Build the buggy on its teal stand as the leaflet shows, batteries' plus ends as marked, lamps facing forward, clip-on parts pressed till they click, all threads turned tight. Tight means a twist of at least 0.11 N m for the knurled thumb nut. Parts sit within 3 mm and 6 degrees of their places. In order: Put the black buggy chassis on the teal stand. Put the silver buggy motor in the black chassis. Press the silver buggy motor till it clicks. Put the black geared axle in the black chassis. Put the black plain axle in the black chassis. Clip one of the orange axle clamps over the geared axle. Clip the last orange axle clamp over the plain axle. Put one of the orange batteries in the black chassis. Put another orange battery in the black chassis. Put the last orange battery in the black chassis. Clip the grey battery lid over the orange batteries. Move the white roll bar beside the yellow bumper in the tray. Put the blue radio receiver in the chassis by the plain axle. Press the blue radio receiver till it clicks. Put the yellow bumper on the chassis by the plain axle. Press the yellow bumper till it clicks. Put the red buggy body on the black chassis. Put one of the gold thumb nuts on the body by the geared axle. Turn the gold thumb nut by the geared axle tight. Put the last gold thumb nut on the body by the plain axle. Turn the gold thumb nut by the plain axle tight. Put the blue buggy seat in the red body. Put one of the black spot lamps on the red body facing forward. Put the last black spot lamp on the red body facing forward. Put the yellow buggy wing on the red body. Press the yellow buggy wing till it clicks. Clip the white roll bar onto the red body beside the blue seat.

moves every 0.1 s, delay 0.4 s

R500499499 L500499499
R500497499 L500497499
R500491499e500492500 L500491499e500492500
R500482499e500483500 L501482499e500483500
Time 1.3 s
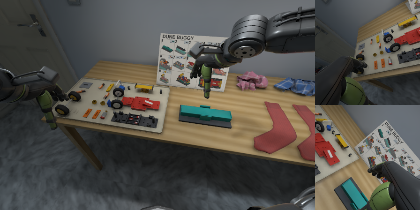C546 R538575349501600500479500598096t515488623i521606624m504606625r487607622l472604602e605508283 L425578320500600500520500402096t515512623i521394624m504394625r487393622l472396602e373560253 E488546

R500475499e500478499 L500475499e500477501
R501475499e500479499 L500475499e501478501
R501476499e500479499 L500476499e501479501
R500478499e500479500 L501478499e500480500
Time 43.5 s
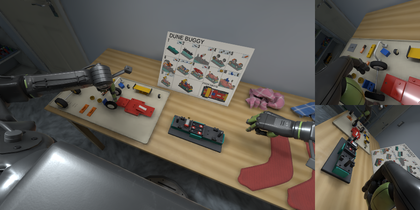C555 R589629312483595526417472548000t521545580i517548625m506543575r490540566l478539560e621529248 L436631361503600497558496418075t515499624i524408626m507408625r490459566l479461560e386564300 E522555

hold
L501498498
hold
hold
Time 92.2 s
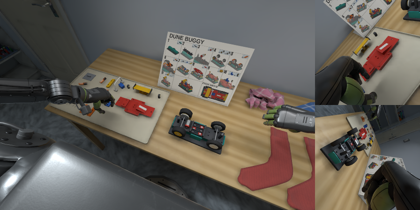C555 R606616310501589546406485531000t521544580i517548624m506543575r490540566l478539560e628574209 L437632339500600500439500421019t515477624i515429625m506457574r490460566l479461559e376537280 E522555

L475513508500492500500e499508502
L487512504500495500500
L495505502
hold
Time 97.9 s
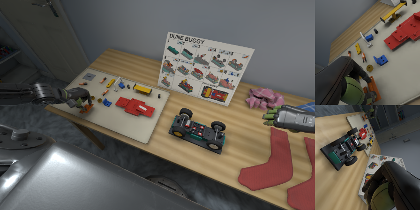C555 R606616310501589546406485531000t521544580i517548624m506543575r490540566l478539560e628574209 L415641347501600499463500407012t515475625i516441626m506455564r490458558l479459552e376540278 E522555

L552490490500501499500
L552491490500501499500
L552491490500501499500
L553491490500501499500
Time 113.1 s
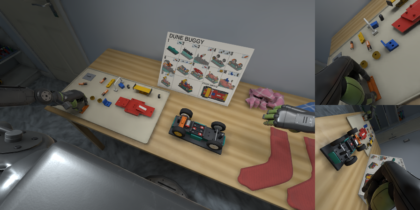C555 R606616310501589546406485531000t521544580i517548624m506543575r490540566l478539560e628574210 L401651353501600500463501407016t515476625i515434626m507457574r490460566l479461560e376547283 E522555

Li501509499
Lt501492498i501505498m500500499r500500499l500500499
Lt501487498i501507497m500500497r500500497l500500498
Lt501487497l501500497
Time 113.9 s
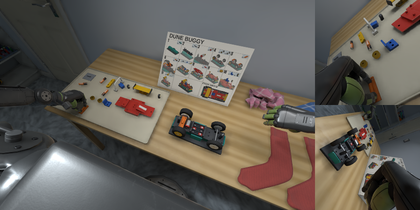C555 R606616310501589546406485531000t521544580i517548624m506543575r490540566l478539560e628574210 L401651353501600500463500407012t515476625i516442626m507456572r490460564l479461557e376547283 E522555

L500478499m500500497r500500497l500500498
L501476499
L501483499
Lm500500497r500499499l500499499
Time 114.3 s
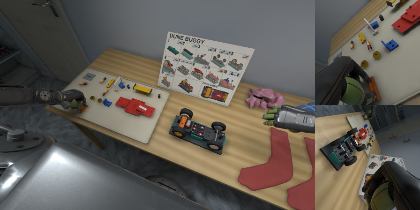C555 R606616310501589546406485531000t521544580i517548624m506543575r490540566l478539560e628574209 L401648352500600499463500407012t515476625i516442626m507456569r490460561l479460555e376544281 E522555

L501498500
hold
L501499499m500499499r500499499l500499499
L506498497
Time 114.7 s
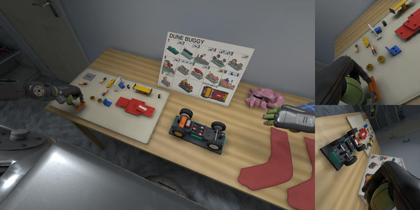C555 R606616310501589546406485531000t521544580i517548624m506543575r490540566l478539560e628574209 L401642352500600499463500407012t515476625i516442626m507456566r490460559l479460553e376540279 E522555

L513496496
L517495495r499499499
L519495494
L526495492
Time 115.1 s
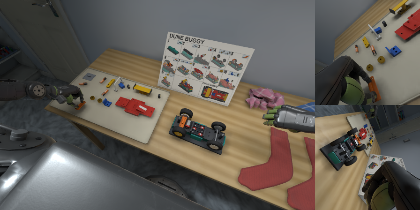C555 R606616310501589546406485531000t521544580i517548624m506543575r490540566l478539560e628574209 L402642352501600499463500407012t515476625i516442626m507455564r490459558l478459552e376540279 E522555

L536494490
L543493489500500499500
L548493488
L551493486
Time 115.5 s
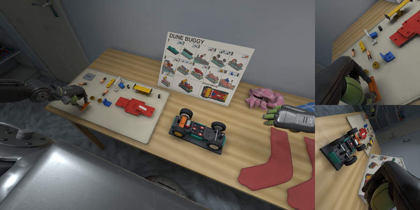C555 R606616310501589546406485531000t521544580i517548624m506543575r490540566l478539560e628574209 L411640350500600499463499407012t515476625i516442626m507455564r490458557l478459552e376539278 E522555

L553493486501501500500
L553493486501501499500
L553493486
L552493486
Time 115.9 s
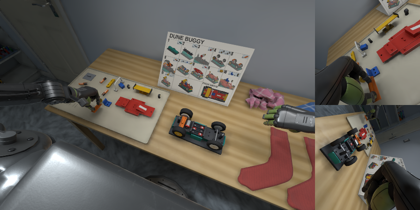C555 R606616310501589546406485531000t521544580i517548624m506543575r490540566l478539560e628574209 L433637344501600499462500407012t515476625i516442626m507455564r490458557l478459552e375545279 E522555

L552493486
L553493486500501499500
L553494486
L552494486
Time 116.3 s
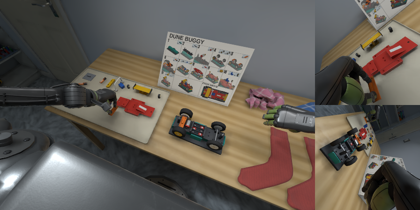C555 R606616310501589546406485531000t521544580i517548624m506543575r490540566l478539560e628574209 L456634338502600500462501408012t515476625i516442626m507455564r490458557l478459552e379553289 E522555

L552494485
L553494486501501500500
L552494486e551527535
L552494486e555524532
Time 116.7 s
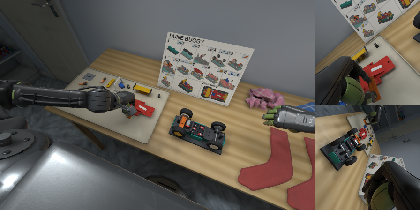C555 R606616310501589546406485531000t521544580i517548624m506543575r490540566l478539560e628574209 L479631332502600500461501408012t515476625i516442626m507455564r490458557l478459552e390565304 E522555

L552494486500500499500e559522526
L553495485e560520521
L552495485500501499500e561512518
L552495486e562507514
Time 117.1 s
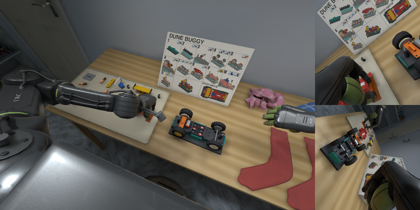C555 R606616310501589546406485531000t521544580i517548624m506543575r490540566l478539560e628574209 L501629326502600501460502408012t515476625i516442626m507455564r490458557l478459552e411577319 E522555

L552495486e561507508
L552495486e560507502
L552496486500501499500e557505497
L551496486e555503493
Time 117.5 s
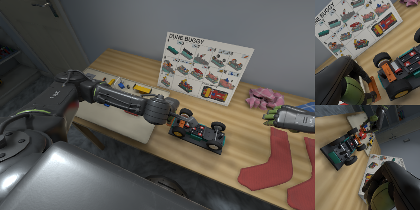C555 R605616310501589546406485531000t521544580i517548624m506543575r490540566l478539560e628574209 L521628321503600501459502409012t515476625i516442626m507455564r490458557l478459552e437583327 E522555

L551496486501501499500e553501490
L549498487e549500488
L544500488e542499487
L534503490
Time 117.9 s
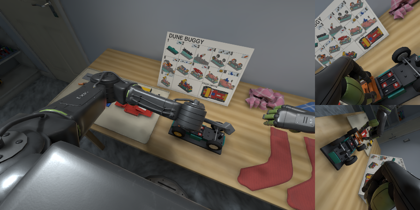C555 R605616310501589546406485531000t521544580i517548624m506543575r490540566l478539560e627574209 L544626315503600501459502409012t515476625i516442626m507455564r490458557l478459552e462586326 E522555

L521508494
L510510496
Lt502490498
L499500500
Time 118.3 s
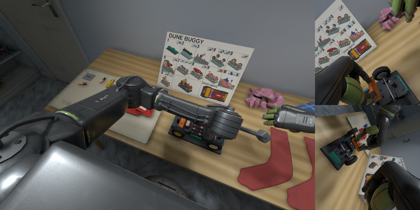C555 R605616310501589546406485531000t521544580i517548624m506543575r490540566l478539560e627574209 L564627310503600501458503409012t515476625i516442626m507455564r490458557l478459552e480585320 E522555

hold
hold
L494498500495501495500
L489499501492501491500
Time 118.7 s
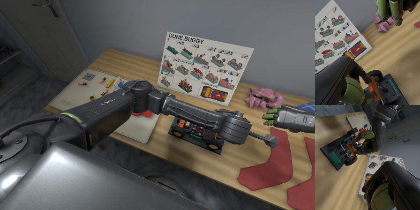C555 R605616310501589546406485531000t521544580i517548624m506543575r490540566l478539560e627574209 L566629310504600501458503409012t516476625i516442626m507455564r490458557l478459552e482587319 E522555

L490506502494500493500
L495514500
L500513499
L501507498
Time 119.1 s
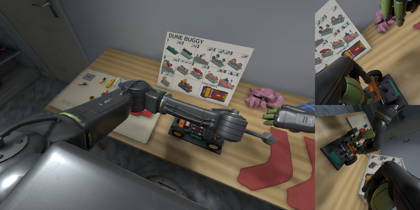C555 R605616310500589546406485531000t521544580i517548624m506543575r490540566l478539560e627574209 L564629310510599495457500409012t516476625i516442626m507455564r490458557l478459552e476588320 E522555

L501503498
L500503499
L499502500
hold
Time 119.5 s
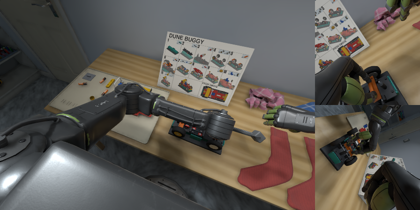C555 R605616310500589546406485531000t521544580i517548624m506543575r490540566l478539560e627574209 L564634309512599493458499409012t516476625i516442626m507455564r490458557l478459552e475591319 E522555

hold
hold
L500499498502500503500
L501499497504499507500e516493498
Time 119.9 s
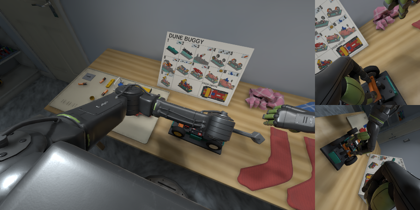C555 R605616310501589546406485531000t521544580i517548624m506543575r490540566l478539560e627574209 L564635310512599493458499409012t516476625i516442626m507455564r490458557l478459552e475592319 E522555

L501500497
L500502499501500502500
L498504499
L498503500
Lt499490498
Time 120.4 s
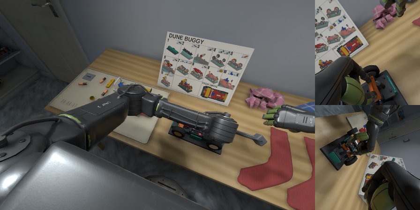C555 R605616310501589546406485531000t521544580i517548624m506543575r490540566l478539560e627574209 L565635309507600497458500409012t516476625i516442626m507455564r490458557l478459552e479590318 E522555

hold
hold
L498504500500500499500
L498507500499500498500
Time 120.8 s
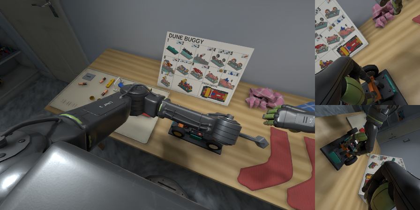C555 R605616310501589546406485531000t521544580i517548624m506543575r490540566l478539560e627574209 L565636309506600497458500409012t516476625i516442626m507455564r490458557l478459552e479591318 E522555

L497509500
L497511500499500499500
L498511500
hold
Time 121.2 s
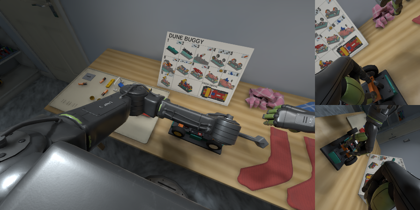C555 R605616310501589546406485531000t521544580i517548624m506543575r490540566l478539560e628574210 L565636309508600496458500409013t515476625i516442626m507455564r490458557l478459552e479591318 E522555

hold
L497512499
L496514499
L496515498
L496517498
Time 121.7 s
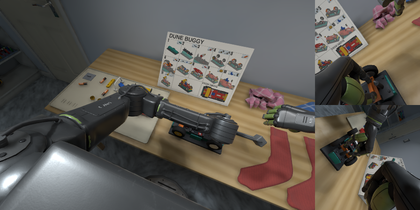C555 R605616310501589546406485531000t521544580i517548624m506543575r490540566l478539560e628574210 L566637310510599496458500409013t515477625i516443626m507455564r490458557l478459552e478592319 E522555

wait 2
L496513499
L497508499
L498503500
L498499500
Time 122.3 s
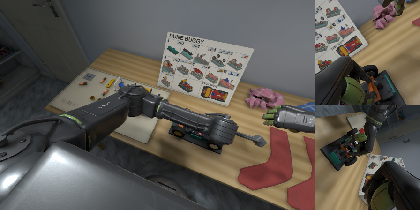C555 R606616310501589546406485531000t521544580i517548624m506543575r490540566l478539560e628574210 L566637310510599496458501409013t515476624i516442626m507455564r490458557l478459552e478592319 E522555

L498497500
L498495499
hold
hold
